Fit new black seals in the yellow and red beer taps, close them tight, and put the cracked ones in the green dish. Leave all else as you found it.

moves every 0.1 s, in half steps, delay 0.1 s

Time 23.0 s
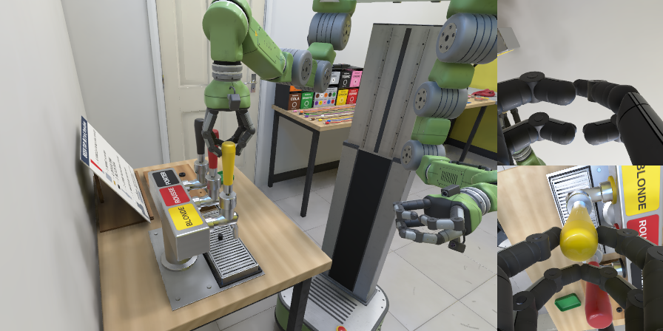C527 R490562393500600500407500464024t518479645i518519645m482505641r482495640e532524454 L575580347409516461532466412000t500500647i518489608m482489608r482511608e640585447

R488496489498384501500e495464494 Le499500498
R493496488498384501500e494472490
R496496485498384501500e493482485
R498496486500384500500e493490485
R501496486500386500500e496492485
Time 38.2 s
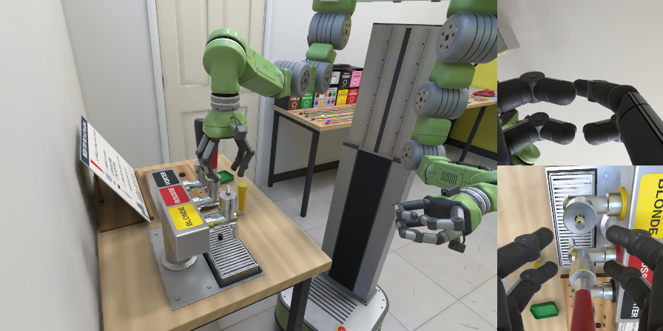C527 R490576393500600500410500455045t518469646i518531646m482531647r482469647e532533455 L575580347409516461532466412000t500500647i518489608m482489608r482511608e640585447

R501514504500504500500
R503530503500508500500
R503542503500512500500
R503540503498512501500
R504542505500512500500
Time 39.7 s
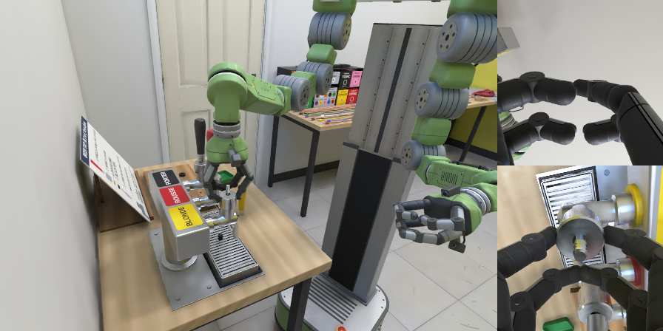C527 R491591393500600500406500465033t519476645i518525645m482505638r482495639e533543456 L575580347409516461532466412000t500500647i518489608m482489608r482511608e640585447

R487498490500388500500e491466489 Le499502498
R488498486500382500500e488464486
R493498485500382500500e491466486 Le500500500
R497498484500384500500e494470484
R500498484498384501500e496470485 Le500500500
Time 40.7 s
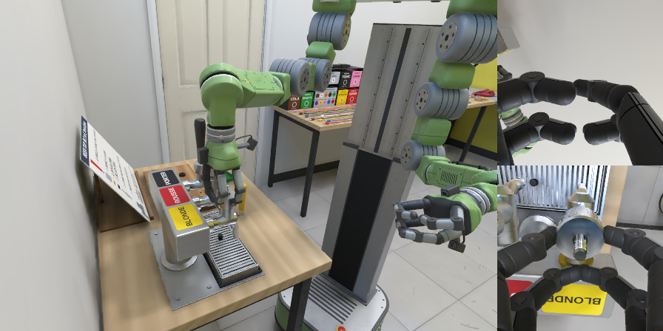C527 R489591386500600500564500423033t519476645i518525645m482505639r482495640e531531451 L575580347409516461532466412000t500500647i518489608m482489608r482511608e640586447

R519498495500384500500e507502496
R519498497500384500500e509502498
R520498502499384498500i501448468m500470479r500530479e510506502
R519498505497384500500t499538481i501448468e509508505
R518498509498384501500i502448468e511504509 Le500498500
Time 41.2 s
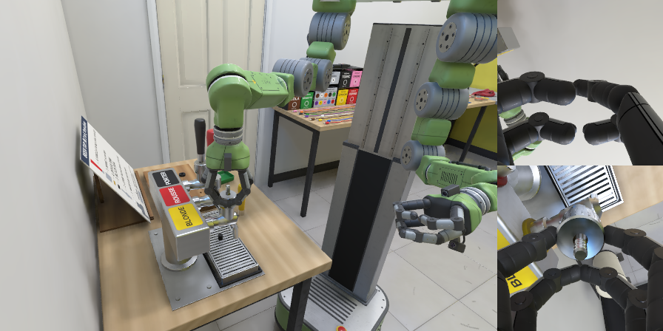C527 R493591385500600500599500516033t519476645i518525645m482505640r482495640e533531451 L575580347409516461532466412000t500500647i518489608m482489608r482511608e640585447

R517498512500384500500i502448468e509508508
R514498514500384500500i502448468e509504511 Le499506496
R511498517500384500500i502448468e507508512
R508498519500384500500i502448468e505504512
R504498520500384500500i502448468e502506512
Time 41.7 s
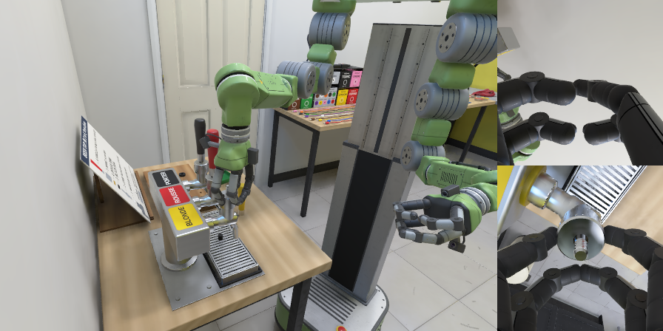C527 R496591387500600500537500593033t518476645i518526646m482504640r482495640e536533454 L575580347409516461532466412000t500500647i518489608m482489608r482511608e640586447

R501498520500384500500i502448467e500500513 Le500498500
R497498521500384500500i502448468e498504510
R493498519500384500500i502448468e495502507
R490498516499384498500t500529487i502457479m500477485r500523485e495496507 Le500500497
R487498513499384498500t500510497i501484496m500491496r500509496e493496504
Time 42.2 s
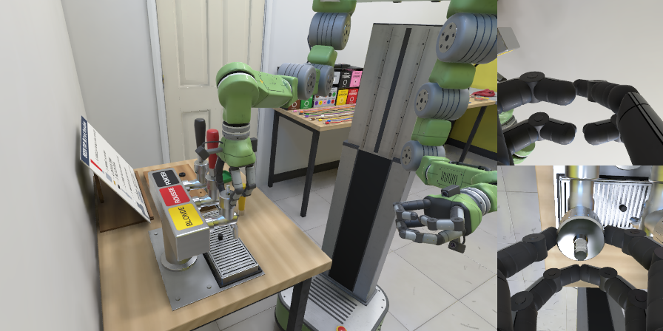C527 R496591392500600500440500580033t518476646i518526646m482504640r482495640e537535457 L575580347409516461532466412000t500500647i518489608m482489608r482511608e640586447

R488498510500400500500t500499500i500500501m500500501r500500501e494498502
R497500505500476500500t500499500i500501500m500501500r500499500
R509500498500558500500t500499499i500501499m500501499r500499499
R515500493500604500500t500499499i500502499m500501499r500499499
R514498488500616500500t500496500i500505500m500508501r500492501
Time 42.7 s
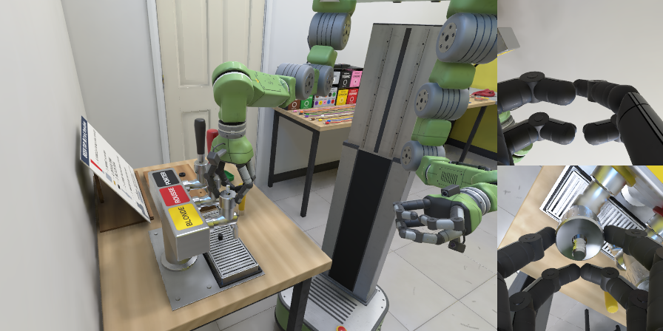C527 R495591393501600500412501548039t518473646i518528646m482507641r482493641e536535458 L575580347409516461532466412000t500500647i518489608m482489608r482511608e640586447

R511498488500616500500t500494501i500506500m500517504r500483504
R508498488500616500500t500496501i500504501m500518505r500482505
R504498486500616500500t500500501i500501501m500515504r500486504
R501498486500616500500i500498500m500509502r500492502
R496498485500616500500i500497500m500505501r500495501
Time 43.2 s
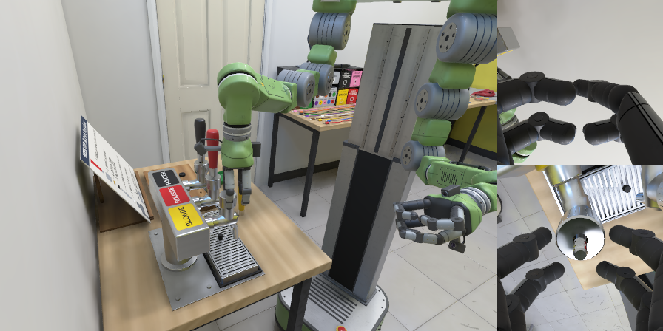C527 R497591389501600500496500600050t518468646i518534647m482525645r482475645e536540455 L575580347409516461532466412000t500500647i518489608m482489608r482511608e640586447

R494498487500616500500
R491498489500616500500
R488498492500614500500
R485498494500616500500
R485498497500616500500
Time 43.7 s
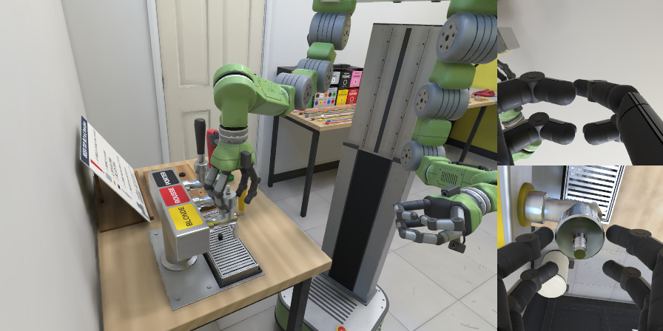C527 R494591385501600500589500546045t518469647i518531647m482530646r482470646e533541450 L575580347409516461532466412000t500500647i518489608m482489608r482511608e640586447

R483498501500616500500
R484498506500616500500
R484498508500614500500
R486498512500614500500
R487498516500616500500
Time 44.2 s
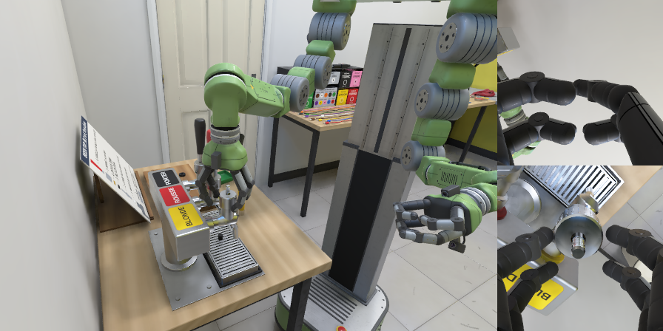C527 R490591385501600500585499448045t518469647i518531647m482530646r482470646e531542450 L575580347409516461532466412000t500500647i518489608m482489608r482511608e640586447

R490498516500616500500
R494498518500616500500
R495498519500616500500
R499500521500616500500
R502498522500616500500
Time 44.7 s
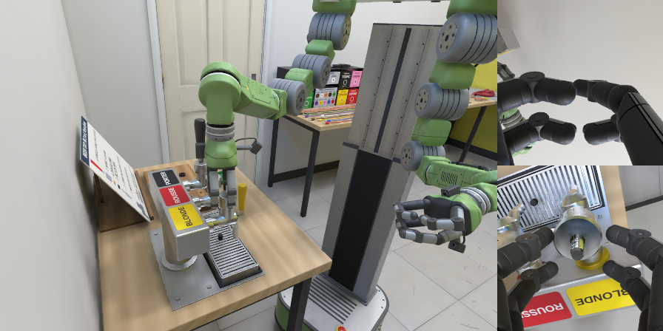C527 R488591388500600499509499400045t518469647i518531647m482530646r482470646e530545451 L575580347409516461532466412000t500500647i518489608m482489608r482511608e640586447

R508500519502614499500
R513498518502614499500t500503500i500497500m500498500r500502500
R513498515500616500500t500509500i500492500m500492500r500508500
R513498513500608500500t500512500i500488500m500489500r500512500
R511500509500570500500t500504499i500494499m500495499r500506499
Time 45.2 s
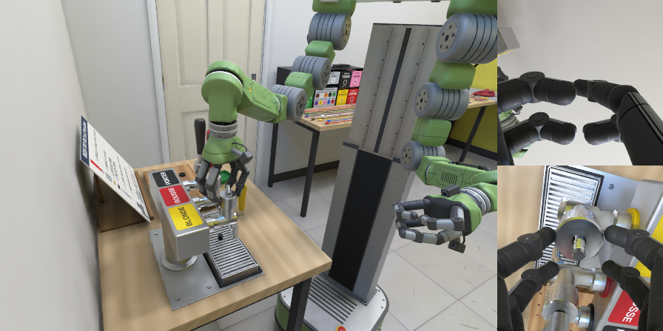C527 R490591392500600500419500441040t518472647i518528647m482527646r482472646e532550454 L575580347409516461532466412000t500500647i518489608m482489608r482511608e640586447

R504498505500528500500t500518493i500475490m500478491r500522491
Rt500530484i500457476m500464479r500536479
Rt500525489i500464483m500475487r500525487
R500498503500492500500t500518493i500474490m500497499r500503499
R494496499500452500500t500517494i500476491m500499501r500501501
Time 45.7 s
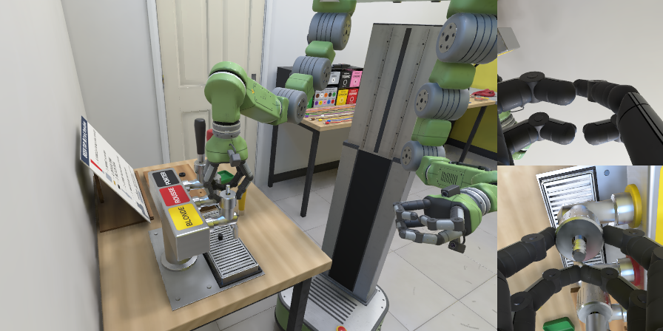C527 R491591393500600500405500468034t518475646i518525646m482505639r482495639e532552454 L575580347409516461532466412000t500500647i518489608m482489608r482511608e640586447

R489496496500408500500t500515495i500478492m500500501r500500501
R487496490500384500500t500514495i500480493m500501501r500499501
R490496488498380501500t500517494i500476491m500496498r500503498
R494496487497380500500t500521492i500472489m500492496r500508496
R496496485499380498500t500524491i500469486m500489494r500511494
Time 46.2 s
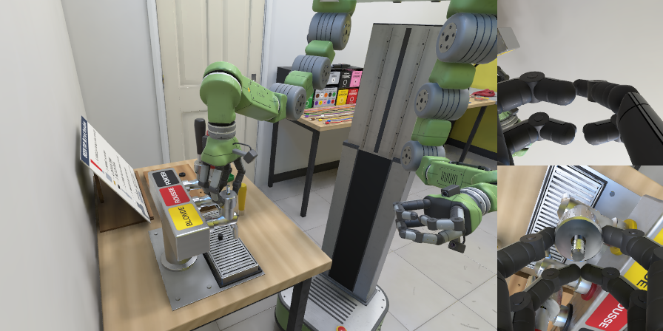C527 R488591391500600500452500412035t518474646i518525646m482507641r482493641e531548453 L575580347409516461532466412000t500500647i518489608m482489608r482511608e640586447

R500496484500380500500t500527489i500465483m500486492r500514492
R504496483498380501500t500529487i500461480m500483490r500517490
R508496485498380501500t500531486i500460479m500482489r500518489
R510496487498380501500t500530486
R514496488500380500500
